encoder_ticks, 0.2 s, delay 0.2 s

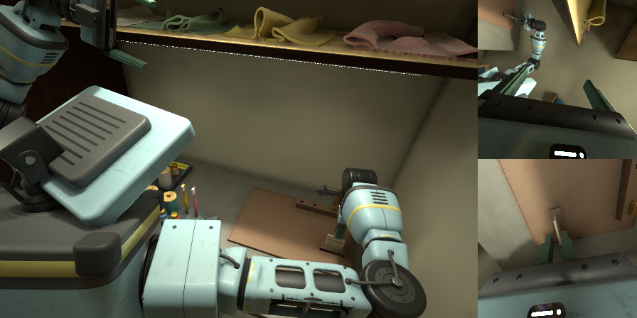R joints 118 103 -89 95 90 -93 -77, 317 -654 103, 0 0 -100, 94 -35 0, 17. L joints 143 2 -44 66 -55 72 -102, 356 -129 647, -22 -92 -32, -4 -31 95, 110. Torso joints 415. Base. Camera -203 -316 734, 82 -2 -57, 0 -100 3
3386,3216,1033,3128,3070,991,1170,17,3675,2075,1542,2803,1425,2864,889,110,415,0,0,2048

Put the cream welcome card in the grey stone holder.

3378,3221,1028,3133,3069,1012,1171,17,3676,2075,1542,2802,1425,2865,889,110,415,0,0,2048
